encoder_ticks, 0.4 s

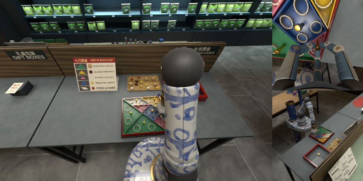R joints -16 24 -27 134 23 28 80, 377 -42 57, -2 0 -100, -33 -95 1, 12, tips 0 -14 146, 12 7 146, -12 7 146. Torso joints 579. Base. Camera 18 147 750, 65 -3 -76, -5 -100 0
1861,2323,1746,3569,2310,2364,2959,12,0,-14,146,12,7,146,-12,7,146,579,0,0,2048

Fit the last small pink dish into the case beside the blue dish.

1818,2287,1710,3540,2259,2414,3000,22,0,-21,145,18,10,145,-18,11,146,579,0,0,2048
